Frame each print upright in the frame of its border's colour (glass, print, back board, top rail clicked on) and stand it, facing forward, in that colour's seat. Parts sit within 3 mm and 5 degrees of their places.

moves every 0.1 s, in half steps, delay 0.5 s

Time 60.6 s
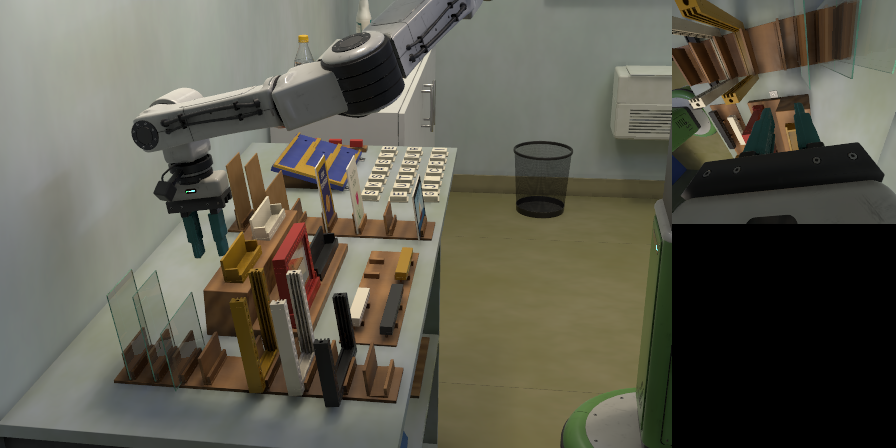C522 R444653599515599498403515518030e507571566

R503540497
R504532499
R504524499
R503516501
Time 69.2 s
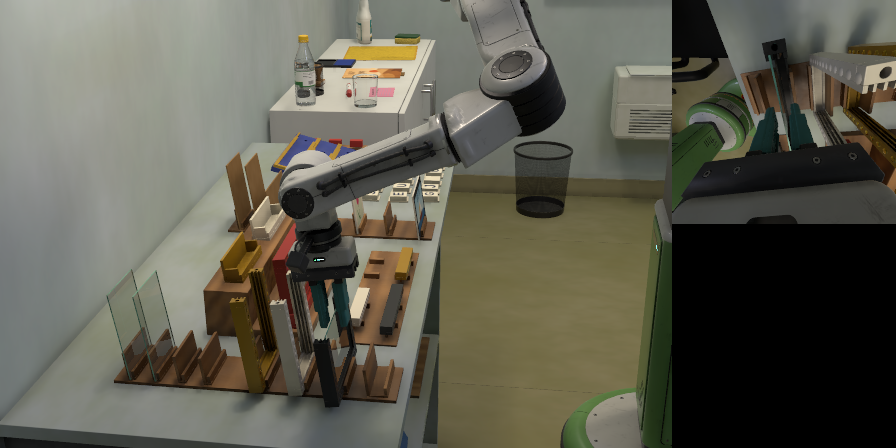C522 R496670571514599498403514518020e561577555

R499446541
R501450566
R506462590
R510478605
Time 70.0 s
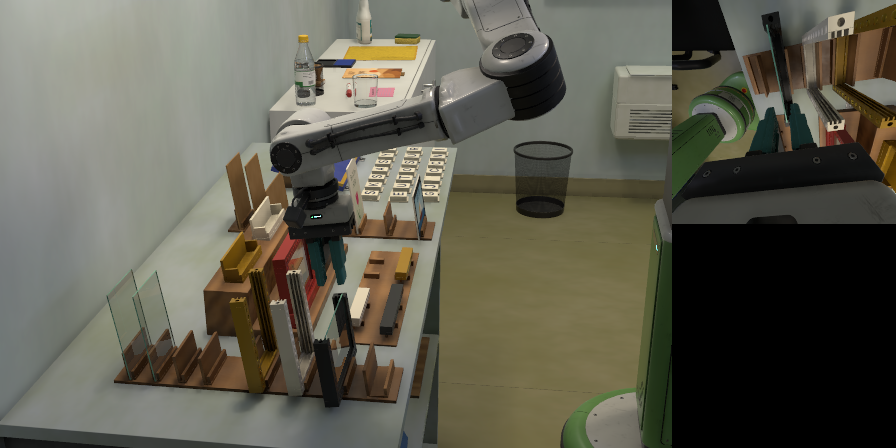C522 R495655582513599497403514518020e560571553

R517514611
R517516611
R517516611
R517516611
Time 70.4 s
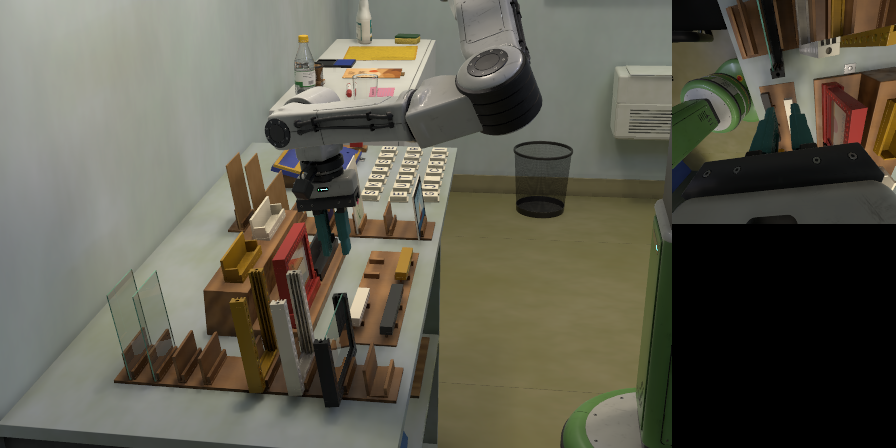C522 R498654606513599497403514518020e553576555

R515512612e436570569
R519508613e441572576
R525502610e431554578
R532498608e407526576
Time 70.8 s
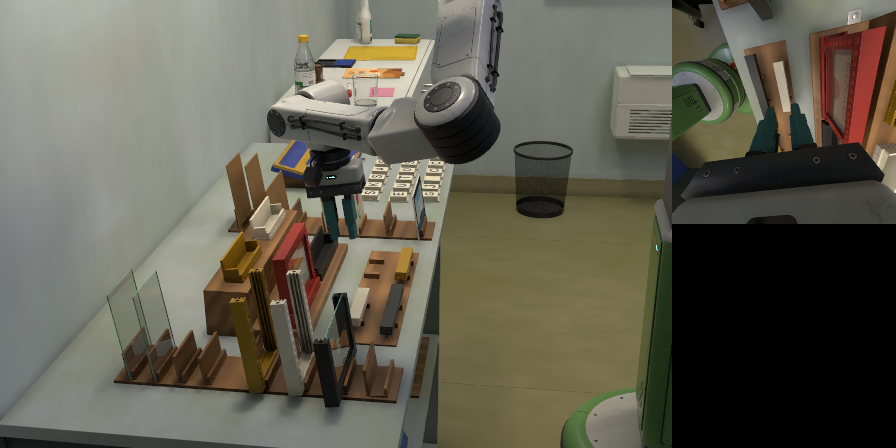C522 R501657627513599497403514518020e540588561

R538494605e389504581
R544492605e400510592
R545490603e411510604
R547492602e417506615
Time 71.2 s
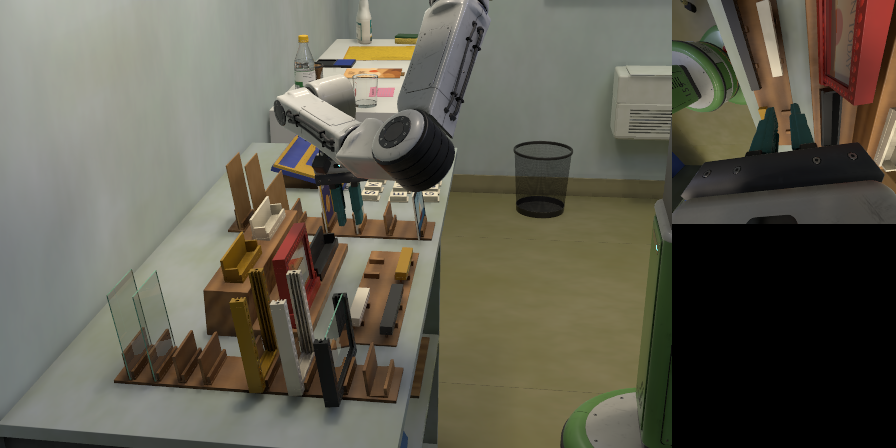C522 R505660653514599497403514518020e526602575

R550492603e429504623
R550494603501500497500e450510628
R550496603e464510629
R552500602e476508629
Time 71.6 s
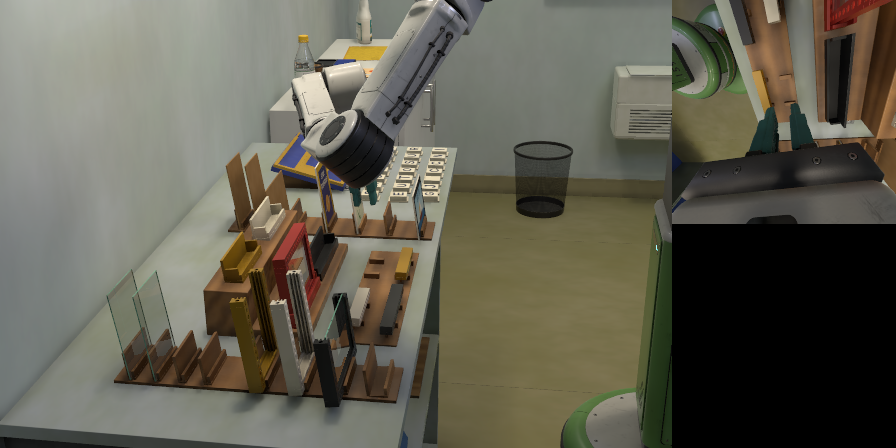C522 R513658676514599497403514518020e505606592

R554502602e498514623
R552508598
R552518592
R544528575
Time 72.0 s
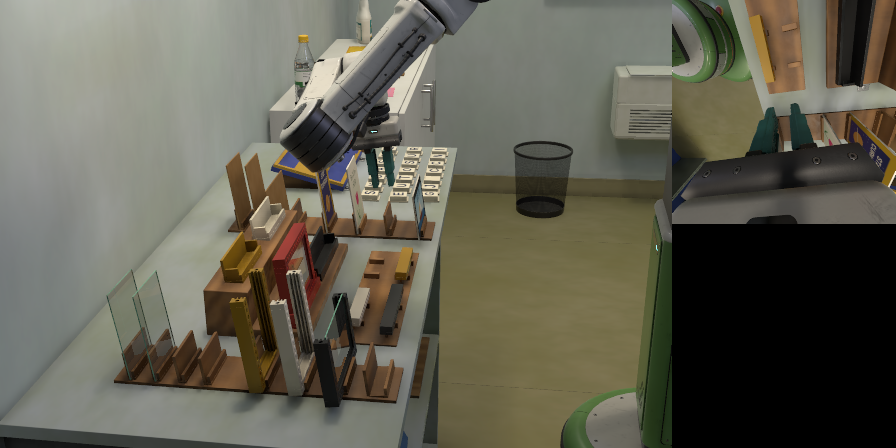C522 R522657698514599497403515518020e490608618

R533536554
R521542533
R511542513
R505534502
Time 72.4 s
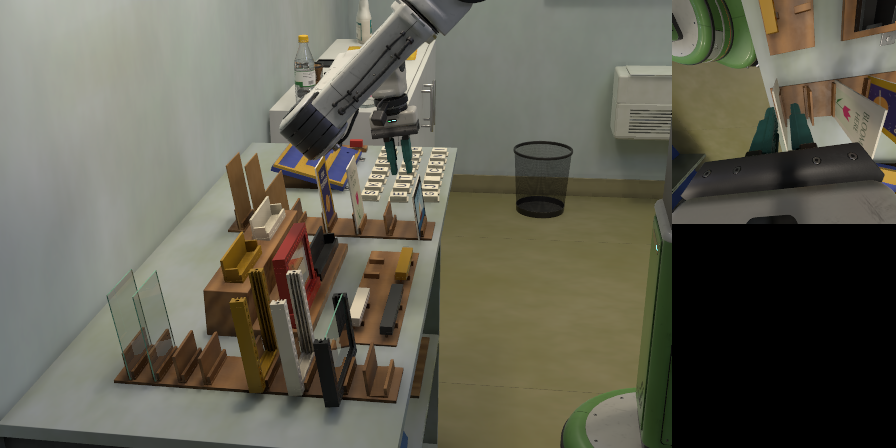C522 R533658719515599497403515518020e488611644

R504526499
R502516499
R500508500
hold
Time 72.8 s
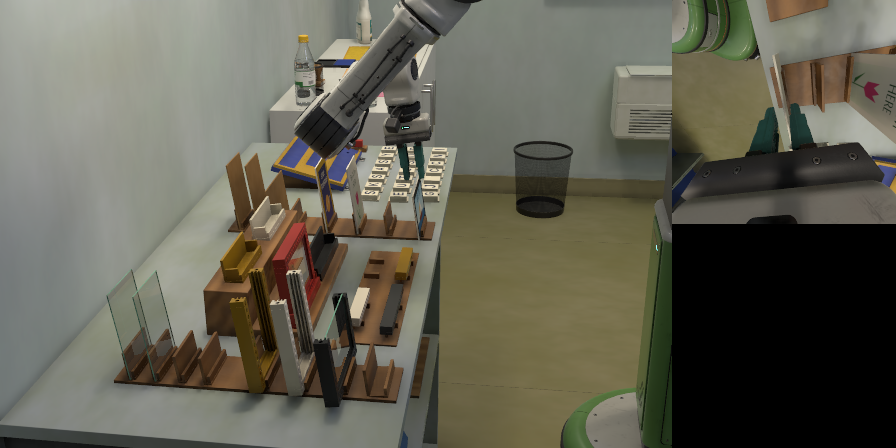C522 R540666729514599497403515518020e494615657

hold
hold
R502498499500500500496
hold
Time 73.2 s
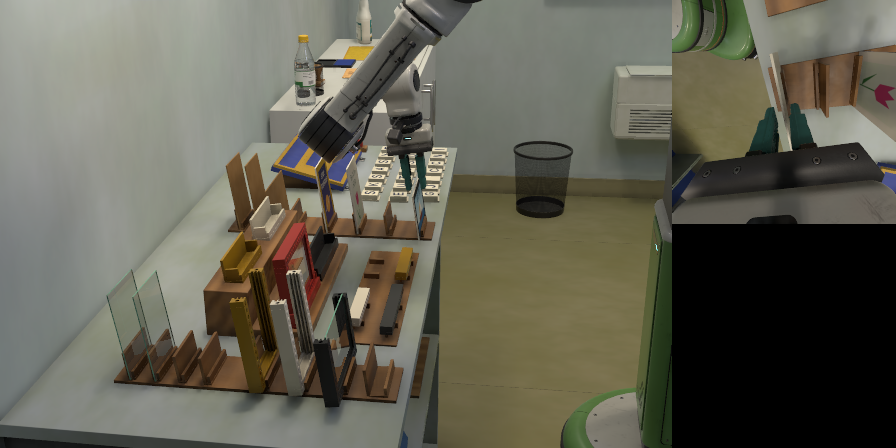C522 R540671729514599498403515518020e496616656

R500500500
hold
R500500500500500500496
R500498500500500500496
R500498500500500500496
R500500500500500500497
R500500500500500500497
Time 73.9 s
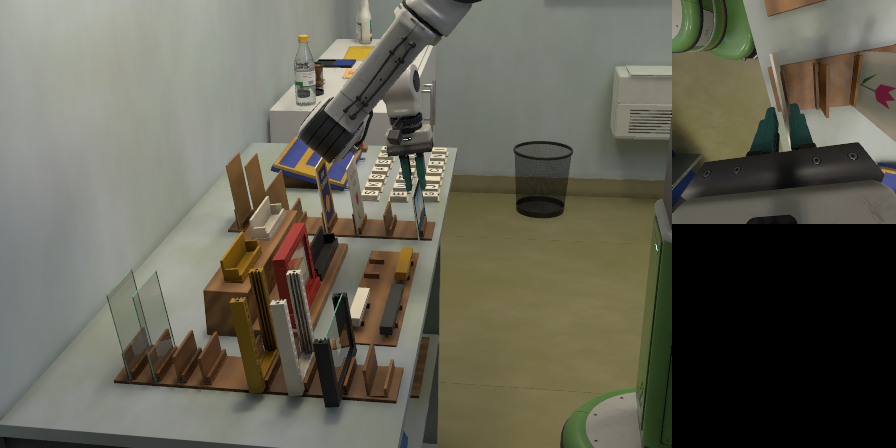C522 R540671729514599498403515518016e496617656

R500500500500500500497
hold
R500500500500500500497
hold
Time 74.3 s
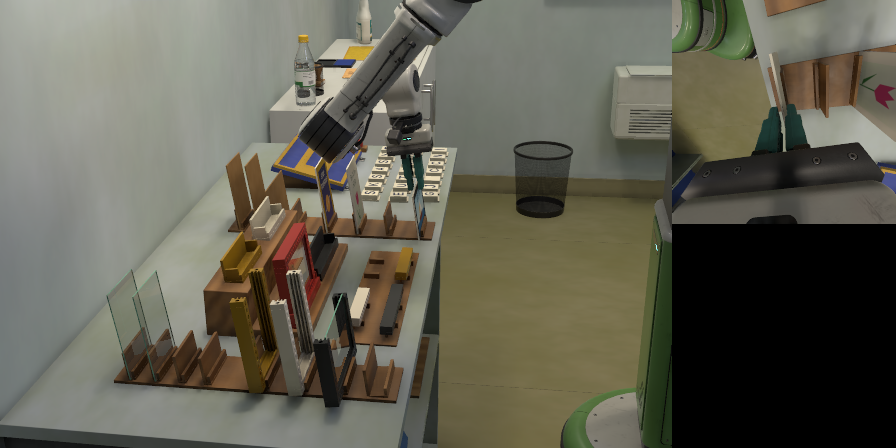C522 R540671729514599498403515518009e496616656

hold
R500494500500500500505
R498484501
R495468498
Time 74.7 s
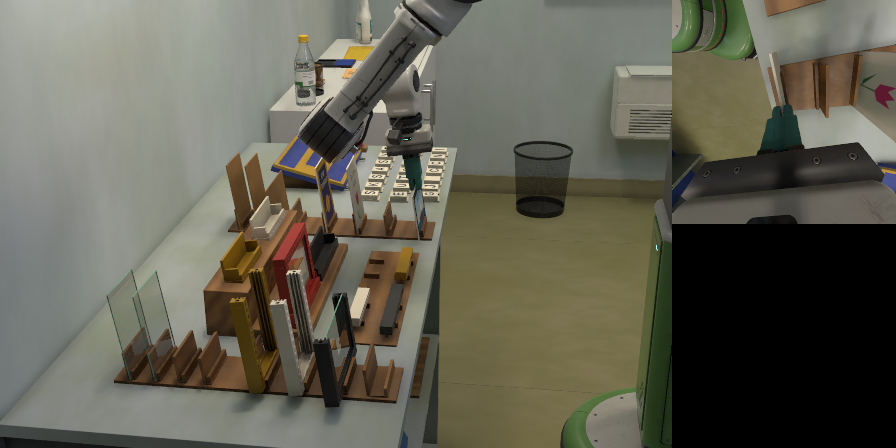C522 R540671729514599498403515518003e496617656

R492448495
R484436485
R475436467e462472480
R464444445e444454459
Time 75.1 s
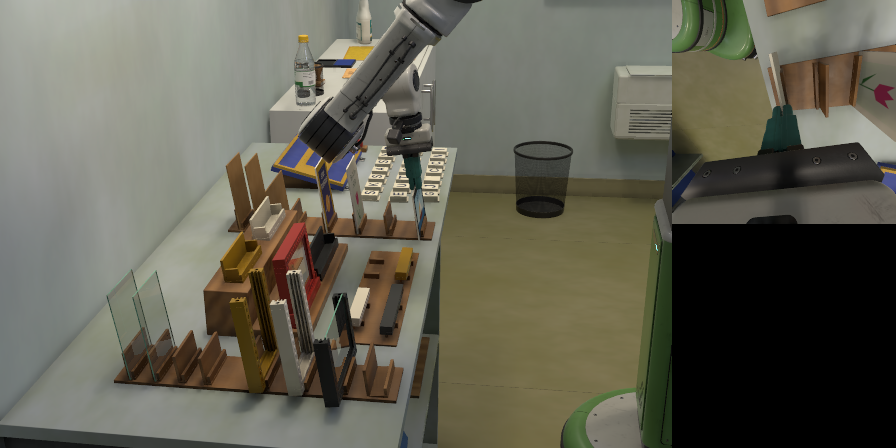C522 R540670729515599498403515518002e496616656

R456456423e447454433
R451470410e464466405
R447482405e478472391
R442490404
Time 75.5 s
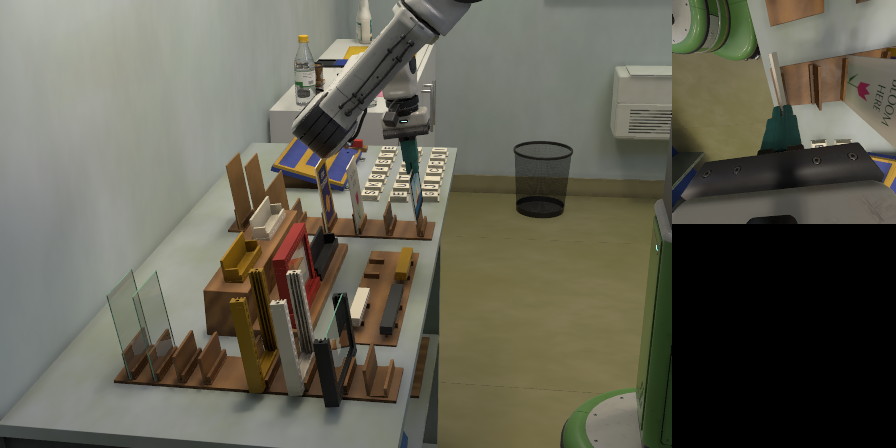C522 R538659727514599498403515518002e493614656

R440498405
R437502408
R435504409498500501500
R435504409
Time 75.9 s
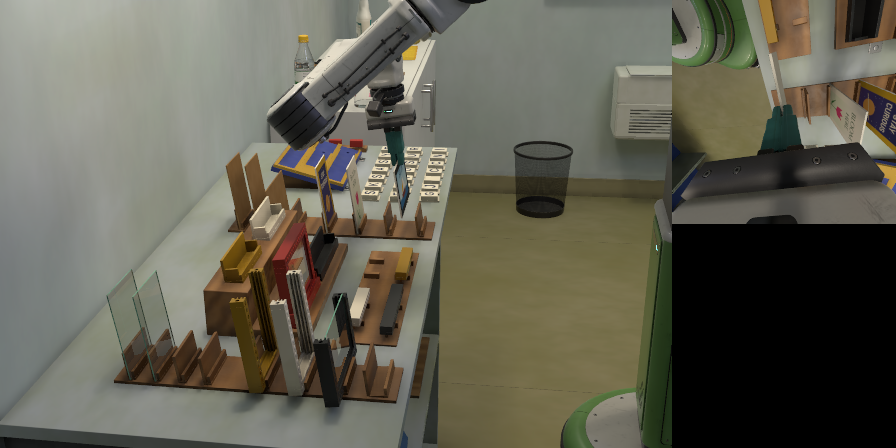C522 R528651710514599498403514518002e483606642

R437502408
R439500408
R443496406e549456398
R449492404
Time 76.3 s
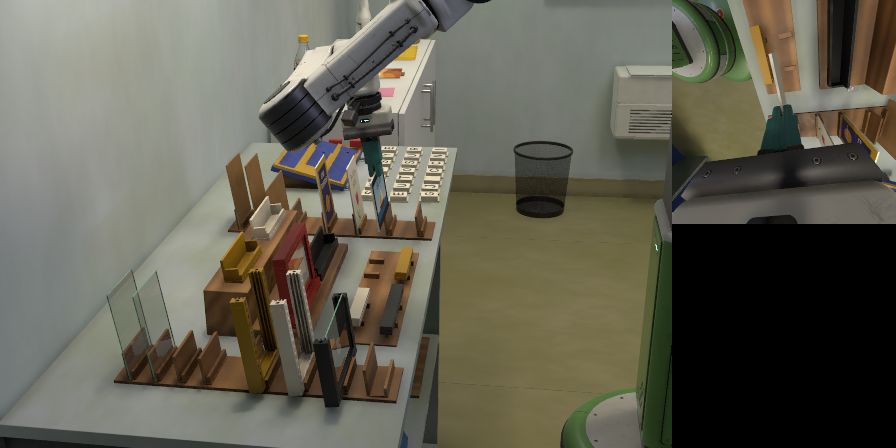C522 R516651690514599498403515518002e482599616

R455486399
R461480397
R467474397501500502500
R474470397
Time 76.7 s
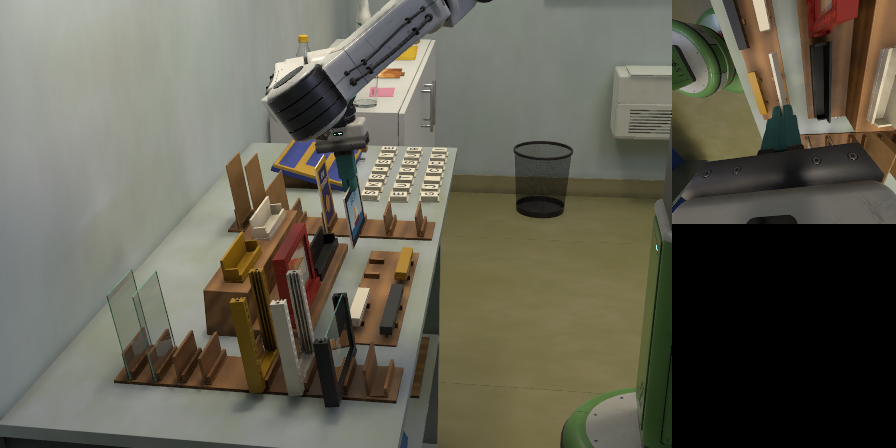C522 R504651673514599497403514518002e488588593

R479466399
R482464398
R486464396
R490464395
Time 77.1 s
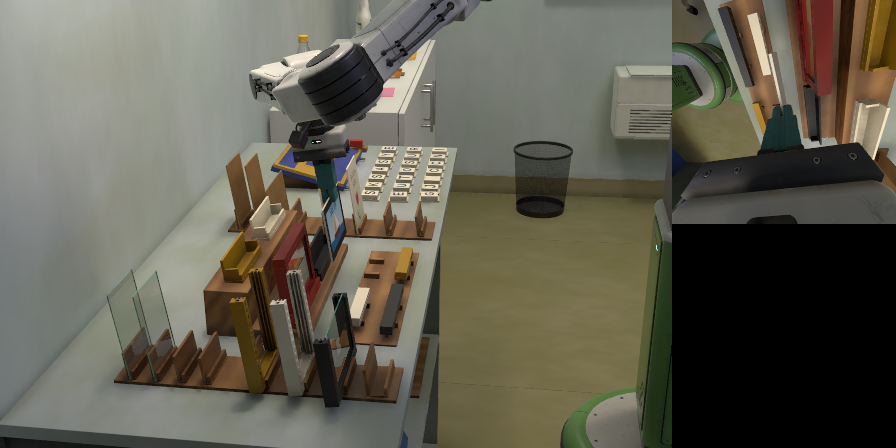C522 R494648649514599498403514518002e500577573

R493464396
R494466395
R498468394
R500474393e575454484
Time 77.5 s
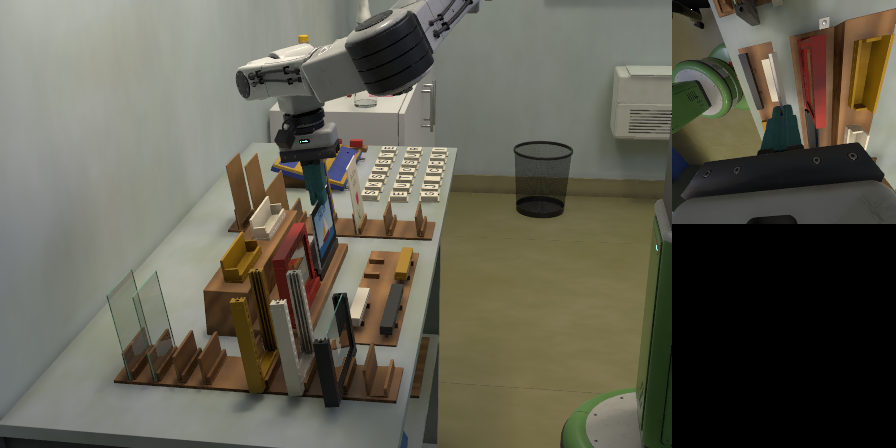C522 R490641627513599498403514518002e517563559

R501484390
R503500396498500501500
R504518404
R506536425
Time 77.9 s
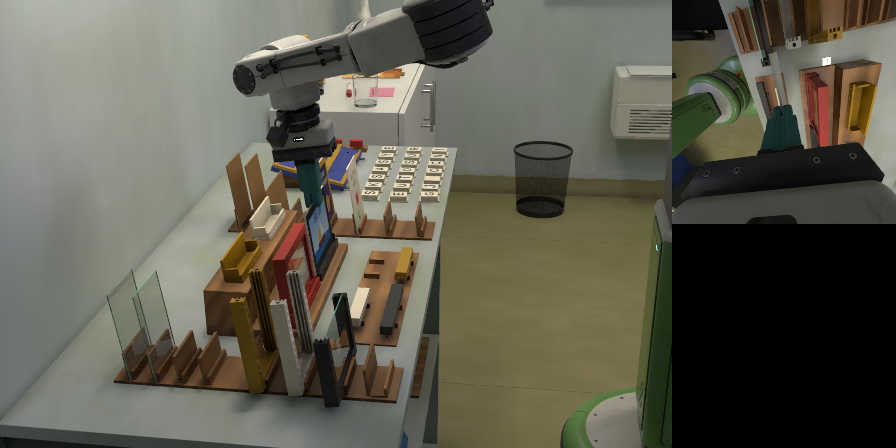C522 R488633605514599498403514518002e535552551

R507546450
R507542474
R505532490
R501518497
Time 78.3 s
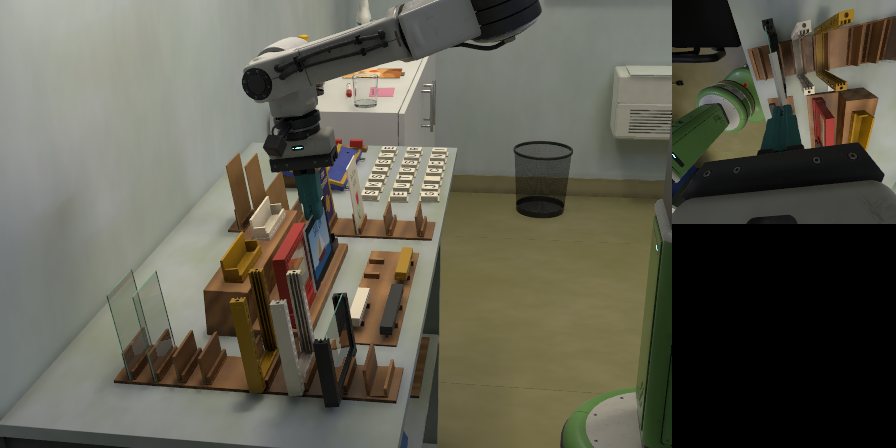C522 R489631582513599498403514518002e550545549

hold
hold
R501500502
hold
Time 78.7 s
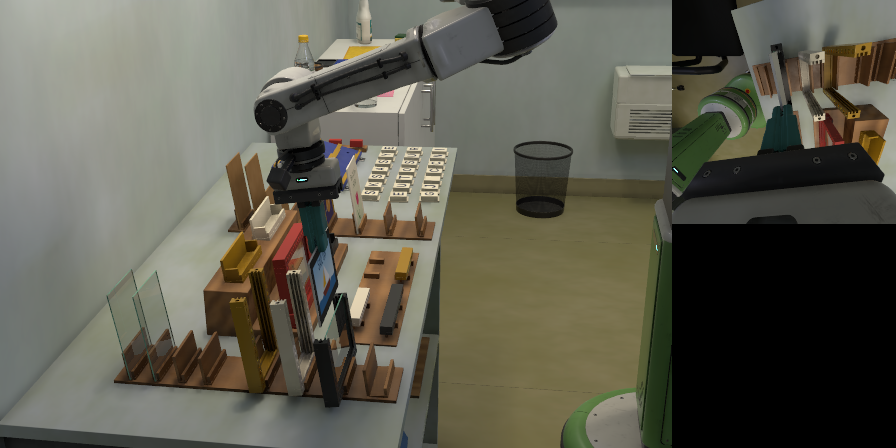C522 R491639573513599497403514518002e555550549

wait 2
R503502501
R503506501e500500500
R503508501
R503508501
R503510501
R502510499
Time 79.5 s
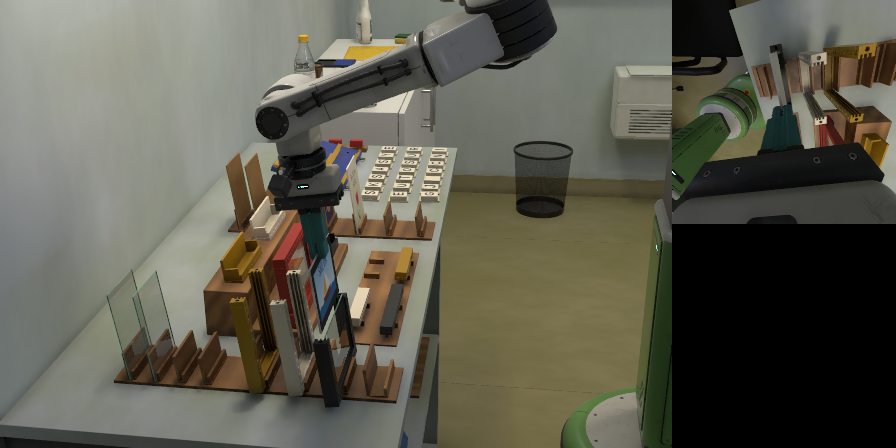C522 R491642573513599497403514518002e555551550

R502508499
R500506500
R500504500
hold
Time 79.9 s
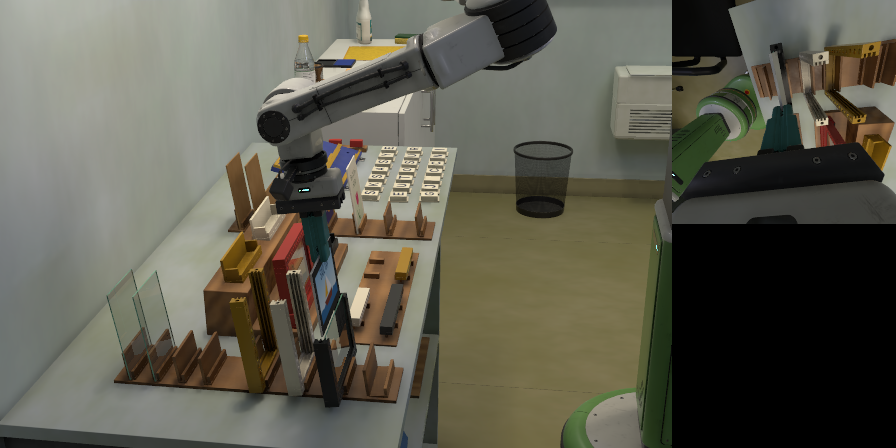C522 R491644573513599497403514518002e555552550

hold
hold
R502514499
R506534498
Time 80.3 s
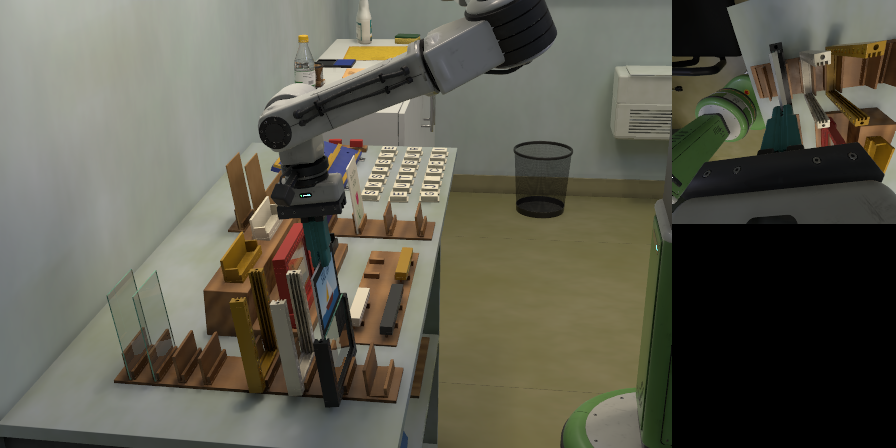C522 R492645573513599497403513518002e555553550

R510566498
R512586498e497550508
R510574498e497544508
R506546498e498526505
R504524499e499514503
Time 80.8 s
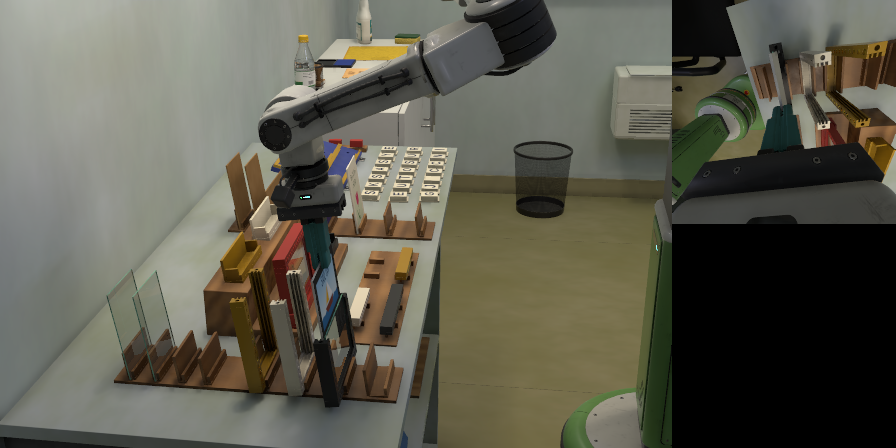C522 R492647573513599497403514518002e555554550

R502514499e503508501
Re500502500
R500500500
hold
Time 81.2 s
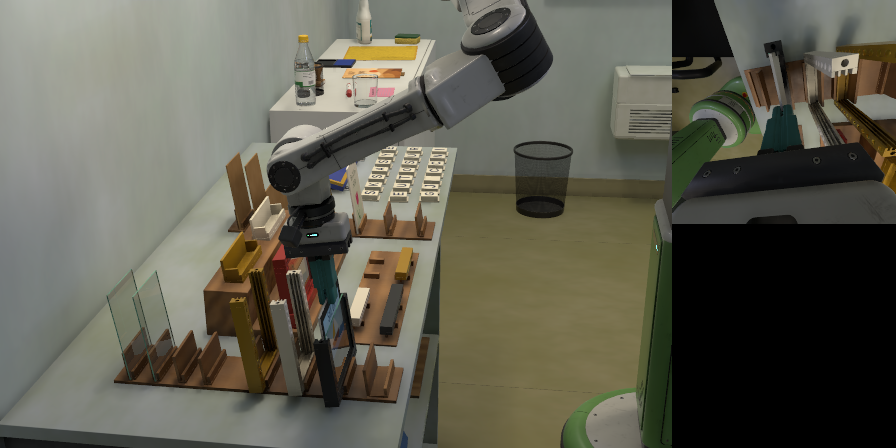C522 R494662572513599497403514518002e554563551

hold
R500498500500500500518
hold
hold
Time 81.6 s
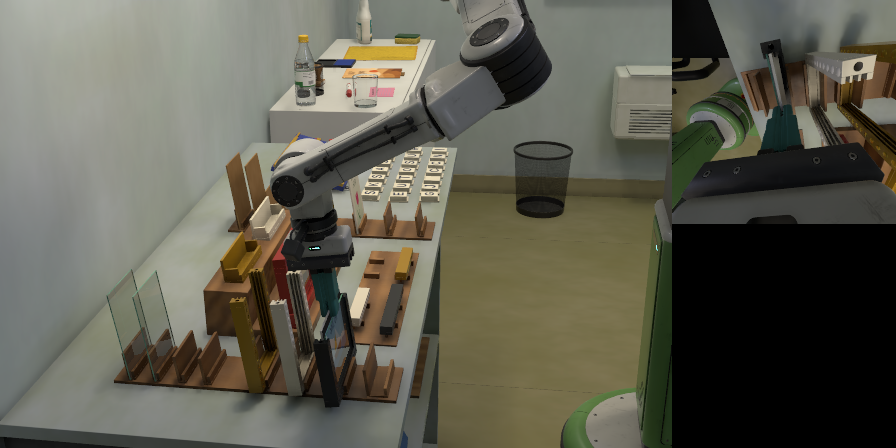C522 R494666572513599497403513518002e554565552

hold
hold
hold
R500494500
R498484501
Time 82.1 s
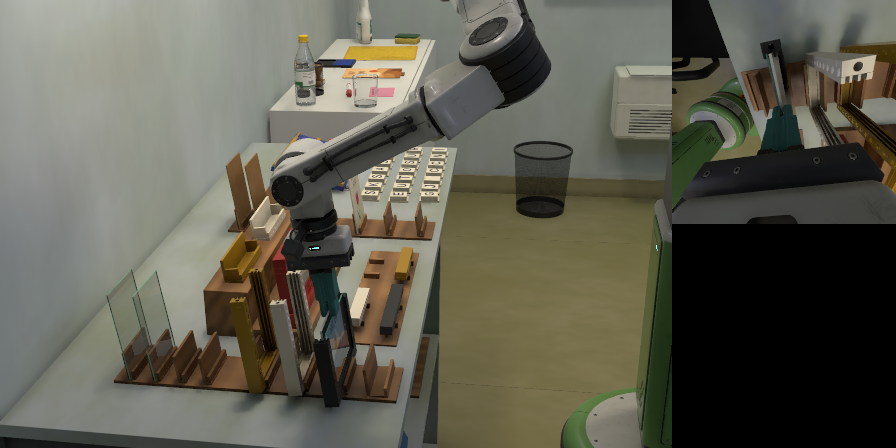C522 R494666572513599497403514518006e554565552

R496468506
R491452516
R488444537
R482444565
